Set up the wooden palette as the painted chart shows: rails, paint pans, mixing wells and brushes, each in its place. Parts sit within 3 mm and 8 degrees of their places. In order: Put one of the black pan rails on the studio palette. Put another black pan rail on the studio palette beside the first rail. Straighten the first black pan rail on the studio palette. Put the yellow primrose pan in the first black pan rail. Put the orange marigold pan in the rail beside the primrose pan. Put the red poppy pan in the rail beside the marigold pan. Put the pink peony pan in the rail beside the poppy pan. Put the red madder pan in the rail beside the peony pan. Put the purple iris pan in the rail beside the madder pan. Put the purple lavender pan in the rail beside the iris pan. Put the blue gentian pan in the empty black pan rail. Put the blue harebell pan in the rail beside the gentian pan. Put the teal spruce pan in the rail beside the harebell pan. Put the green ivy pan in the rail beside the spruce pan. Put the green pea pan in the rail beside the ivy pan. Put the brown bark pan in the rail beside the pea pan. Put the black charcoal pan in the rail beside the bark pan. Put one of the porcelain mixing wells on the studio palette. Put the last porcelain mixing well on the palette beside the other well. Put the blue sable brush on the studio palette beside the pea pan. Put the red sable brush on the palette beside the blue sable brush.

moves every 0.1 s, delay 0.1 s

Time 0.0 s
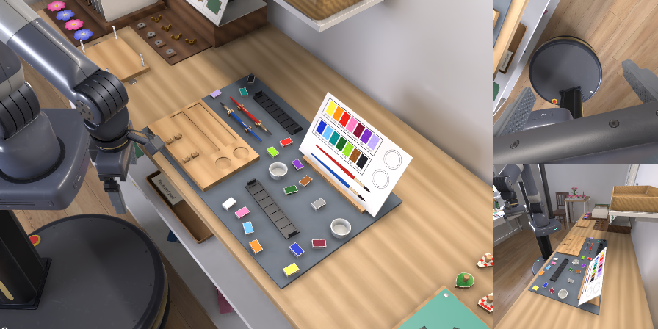C550 R438708410499600500498500400110e378608452

hold
B501498504
B504491513
B508482525
B511473538
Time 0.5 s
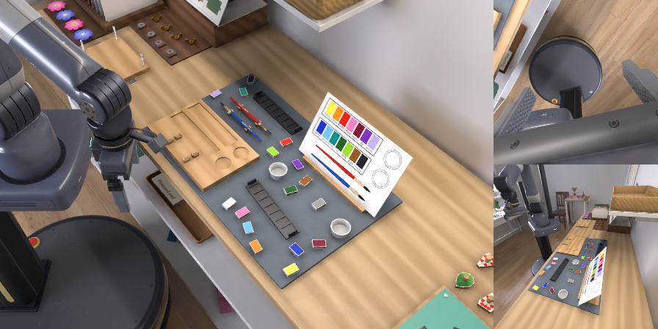C550 R440708411500600500500500400110e378608451

B515466549
B519460559
B521456566
B523452571
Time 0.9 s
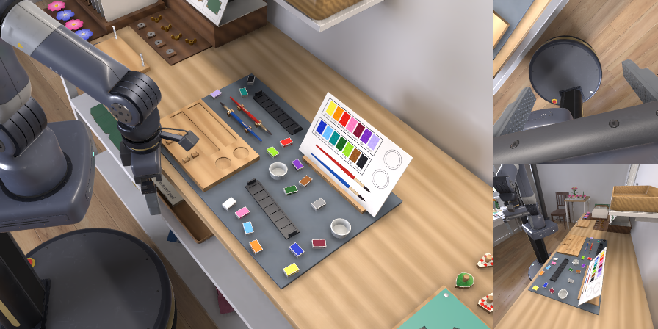C550 R454708409500600500516500401110e386608441

B524450574
B525450575
B524451574
B522453570
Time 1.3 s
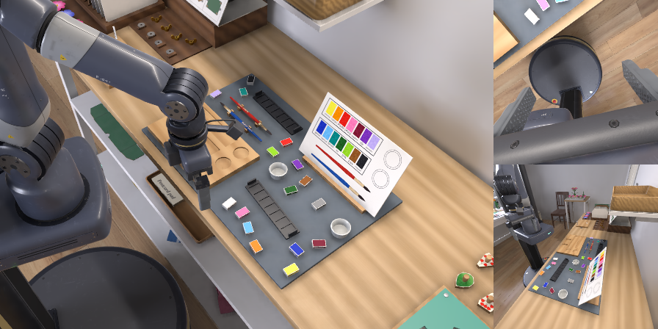C550 R474708412499600500538500407110e400608428

B520457564
B518463555
B514469546
B510477535
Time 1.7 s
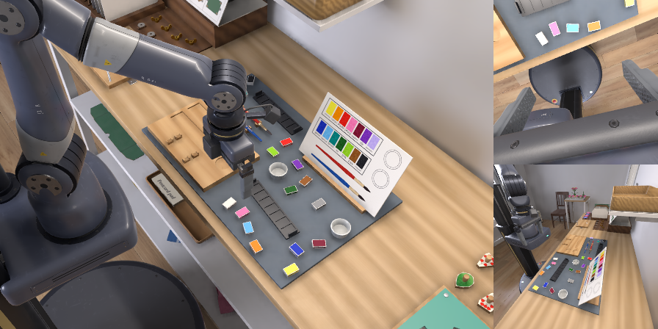C550 R490709417499600500554500416110e415608419

B506485523
B503493509
hold
hold
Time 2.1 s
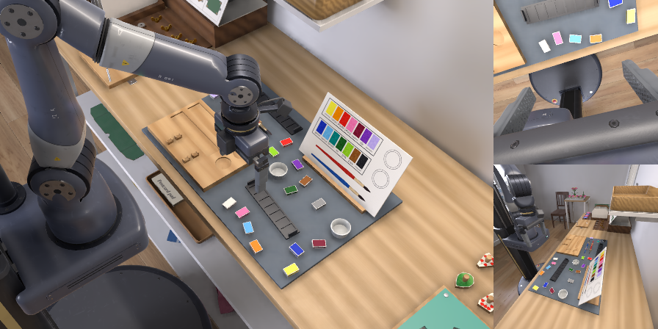C550 R495708420499600500559500419110e421608416

hold
hold
R507513506500487500460
R514528513500472500460
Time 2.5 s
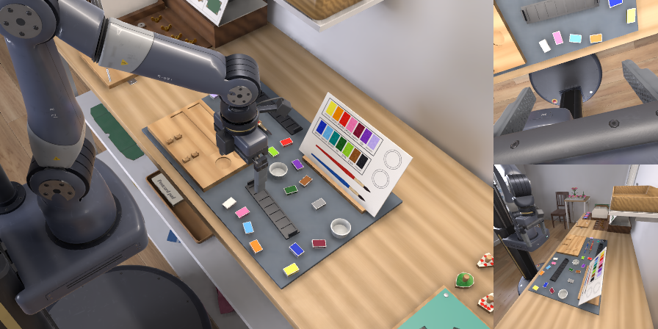C550 R495709420500600500561500421110e421608416

R519538518500462500460
R520543519500457499460
R519546519500455499460
R518547518500455500500
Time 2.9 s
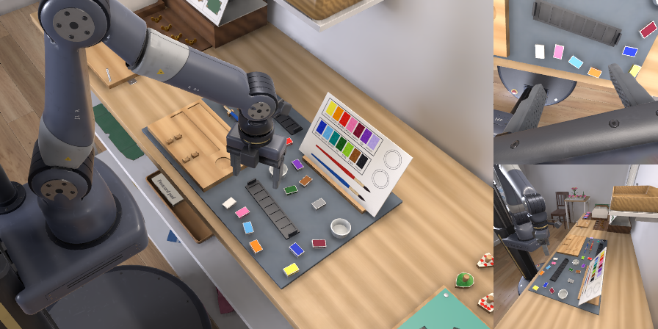C550 R503727428500600499595500469075e436612419

R516549516500455500500
R513550513501456499500
R508543508501462499500
R504533504500470499500
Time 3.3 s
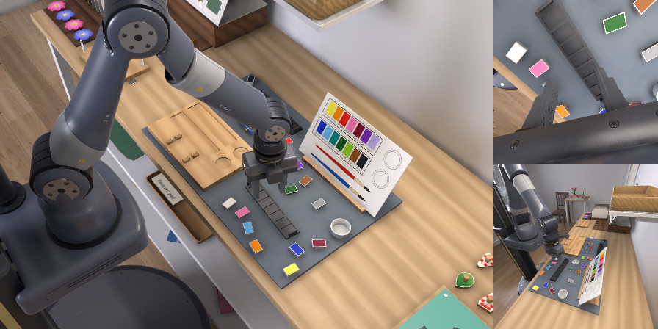C550 R509748434499600500594500534049e456621424

R501518501500483499500
hold
R499500499
hold
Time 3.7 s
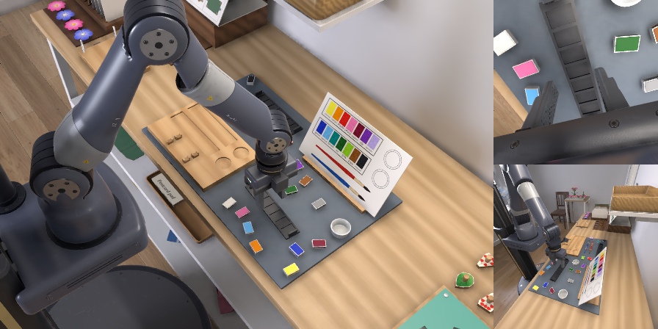C550 R510755435500600500585500553049e462626426

R500501500
R501509501
R501518501500501500500
R501520501
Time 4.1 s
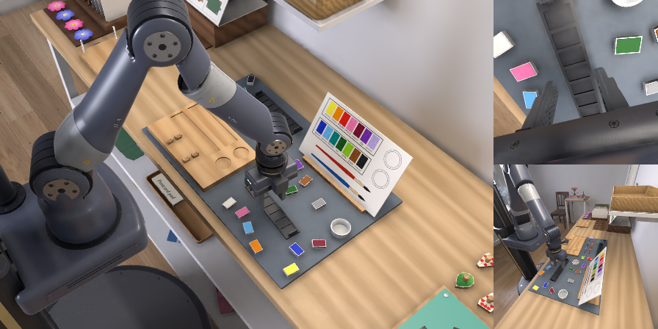C550 R510758435500600500585500552049e464627426

R500516500
R500509500
R499503499500500500484
hold
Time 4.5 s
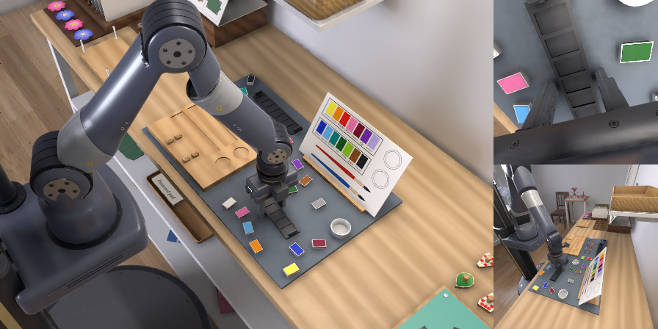C550 R510764435500600500585500552049e469631427

hold
R500499500
R500496500
R499483501
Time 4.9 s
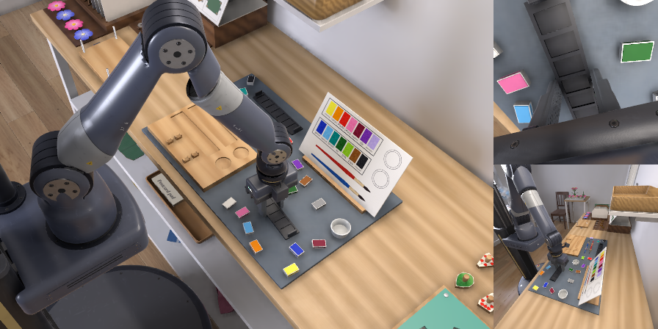C550 R510763435500600500585500552038e468631427

R497468505500500500494
R489462519500499500500
R481465535500497500500
R477476546500497500500
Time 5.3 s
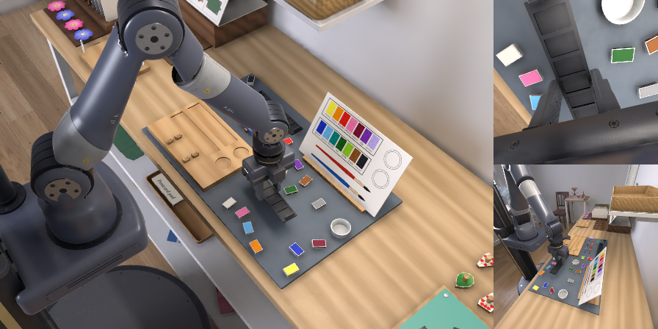C550 R506749443501600500584500554038e457623429

R474487551501497501500
R473495553501497501500
R473499554
R473503554501498500500
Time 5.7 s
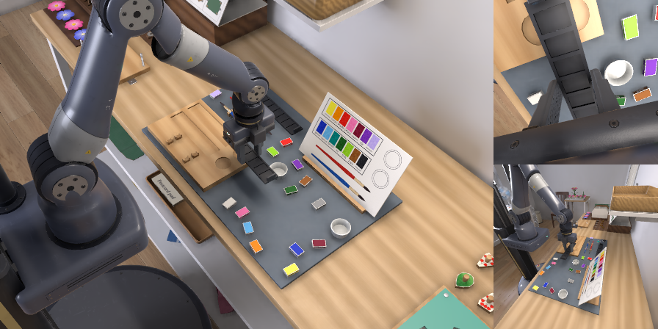C550 R497746463500600500582500557038e450621437

R474507551501497500500
R479513541
R486517527501499500500
R493512513
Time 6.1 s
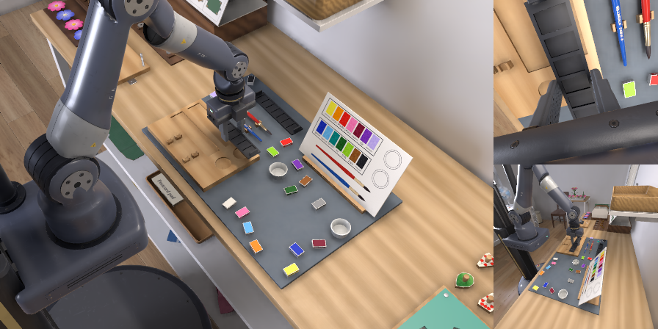C550 R487750483501600500581500559038e447623448

hold
hold
hold
hold
hold
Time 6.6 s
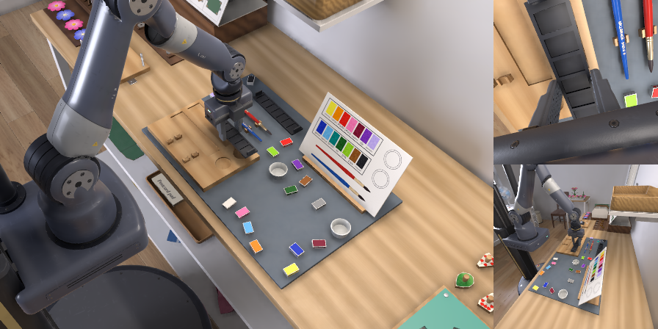C550 R486752485500600500581499559038e448625451

hold
R500499499
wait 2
R485498518500499500500
R471497536
R467502540500499500500
R473507534
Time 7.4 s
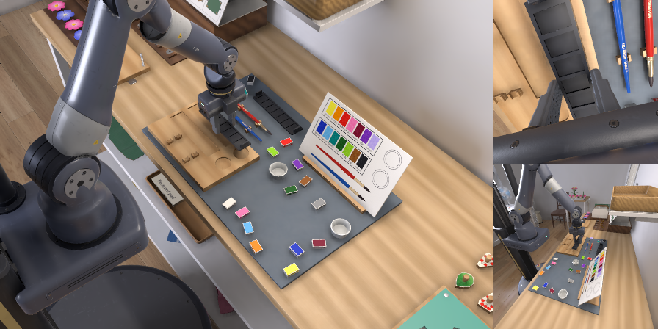C550 R478751495501600500580499560038e443626458

R484505520
R494501506
hold
R500499499
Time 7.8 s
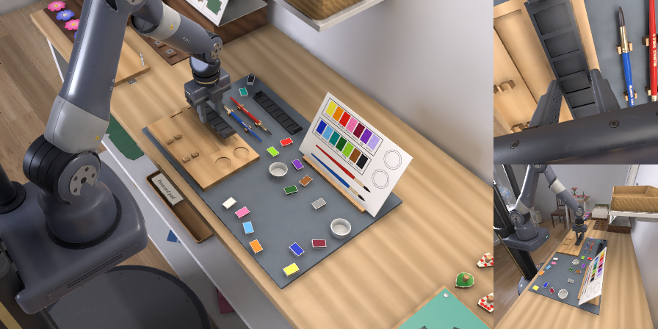C550 R472753503500600500580500560038e442627461

R501500499
R503503496
R504507494
R503511495
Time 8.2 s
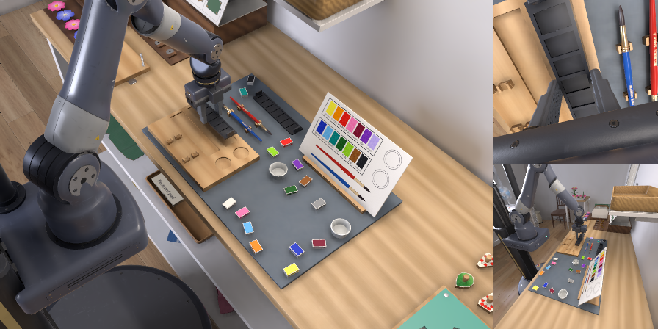C550 R473754502500600500580499560038e443628461

R501513497
R500511499
R500508499
R500504499
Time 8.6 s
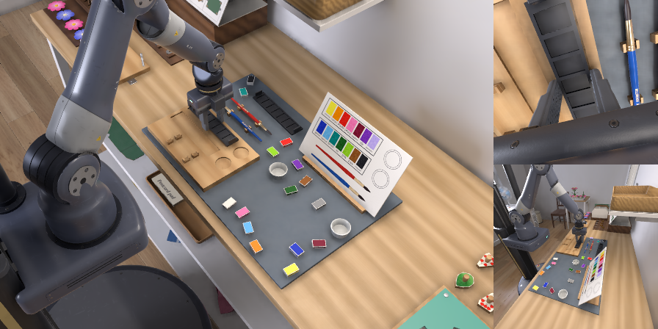C550 R474759501500600500580500560038e445630463

hold
R500501499500500500500
hold
hold
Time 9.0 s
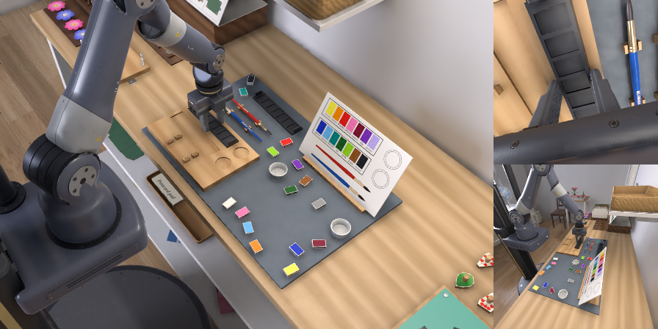C550 R474760501500600500580500560038e445631464

R500501499501500500510
R500501499500500500508
R499501499500500500500
hold
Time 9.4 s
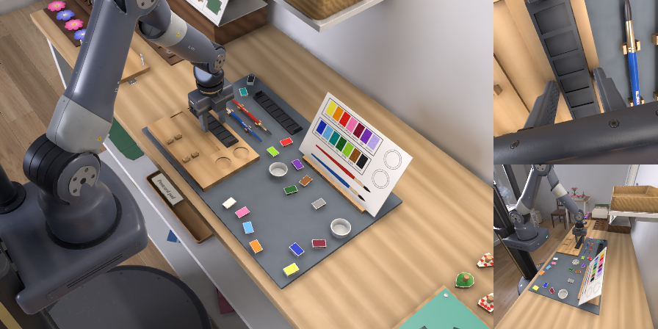C550 R474760501500600500580500560045e445631464

R500499499
R505489499
R514478499
R531478499500501500500
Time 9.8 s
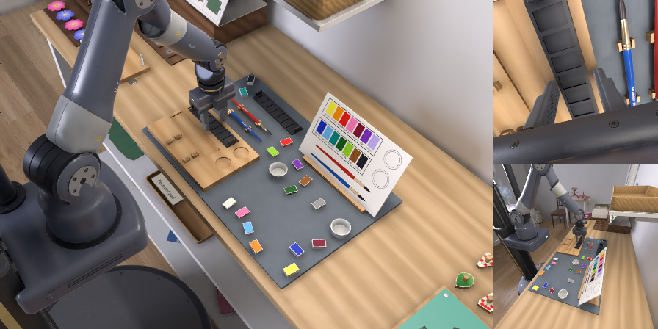C550 R476757501500600500580500560046e445630463

R548486502500502500503
R555496509500502500500
R554503517
R550508524500501499500
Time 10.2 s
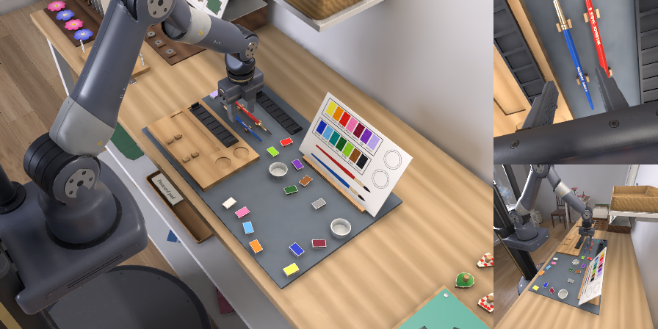C550 R496752504499600500581500558049e452633461

R545511527
R537511524
R527509517
R514504509
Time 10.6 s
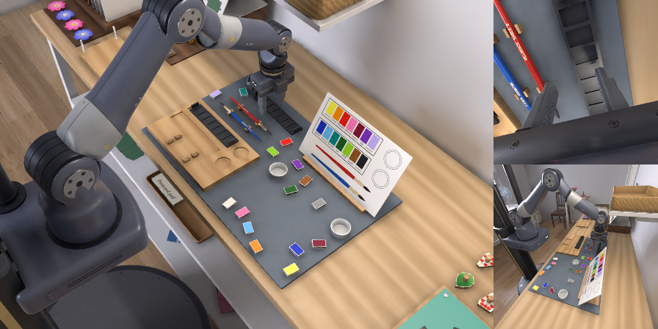C550 R514757515500600499582500558049e463648467

hold
hold
hold
hold
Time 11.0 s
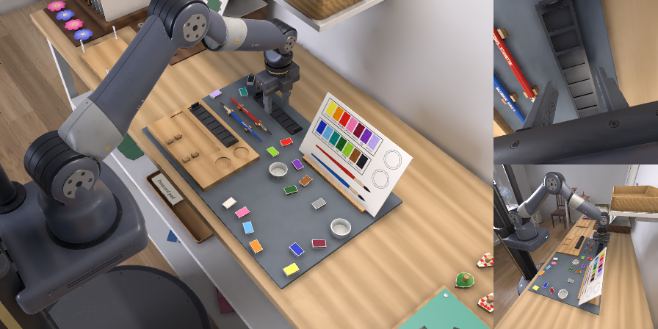C550 R517758516500600500582500558049e465651469

hold
R500506499
R501513498500501500500
R501514498
R500510499
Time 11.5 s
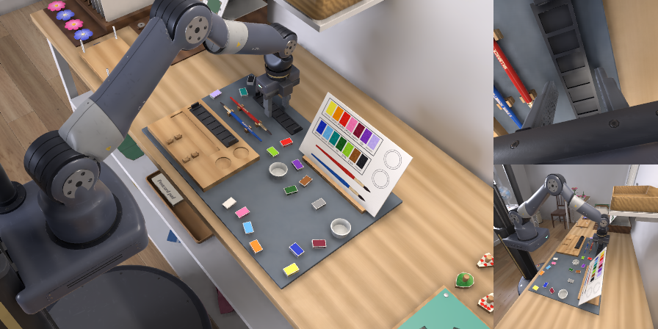C550 R517762516500600500582500557049e466653469

R499504499
R499501499501500500485
hold
R500499499500500500500
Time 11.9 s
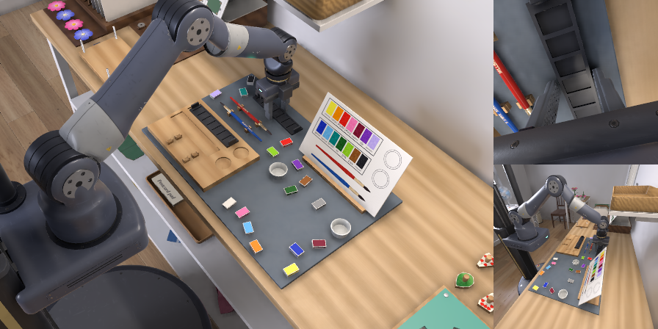C550 R517764516500600500582500557039e467654470

hold
R498498498
R490490491500500500494
R479481482
R466478471
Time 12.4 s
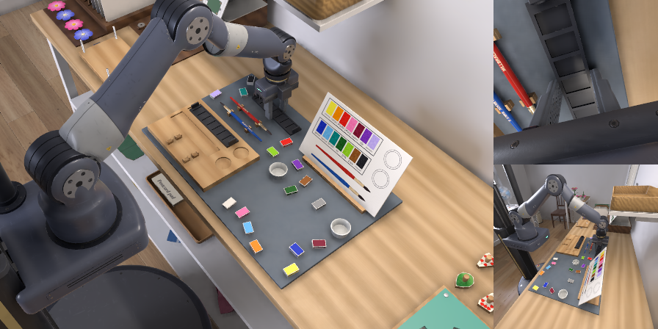C550 R515763515500600500582500557038e466652469

R455482463500499500500
R450485459500498501500
R449487459500498501500
R449490460499498500500
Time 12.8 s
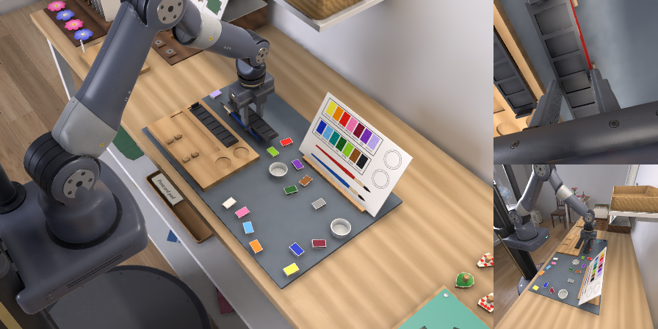C550 R497754500500600501581499558038e455634460

R449493461499498500500
R456497467
R467500475
R482500486
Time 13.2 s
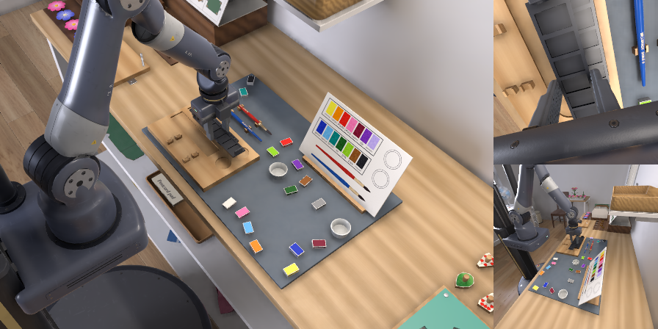C550 R476751484501600500580499560038e443622451

hold
hold
R500500500
hold
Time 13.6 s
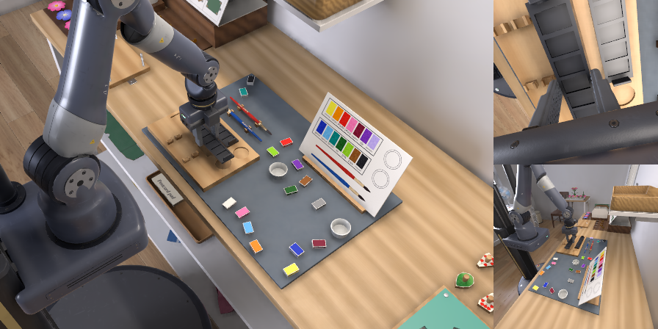C550 R471752481500600500580500560038e441620449

hold
R490500512
R481501525
R478503528
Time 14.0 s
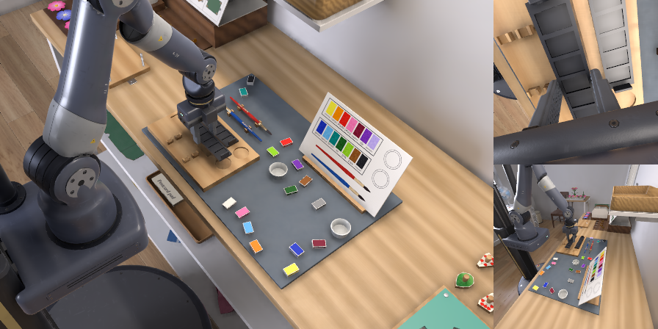C550 R468752485500600500580500560038e440621450

R482505524
R489504514
hold
hold
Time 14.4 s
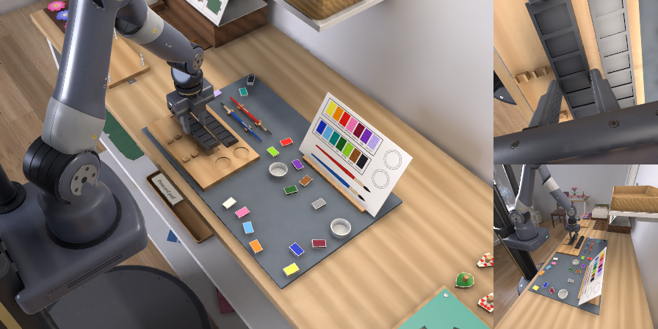C550 R462754494500600500580500560038e437623457

hold
R501510498500499500500
R502519498
R501517498
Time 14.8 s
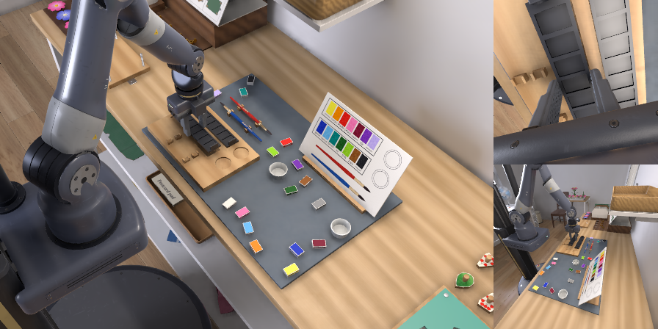C550 R462757493500600500579500561038e438623458

R500509498
R500503499
R500502499
hold
hold
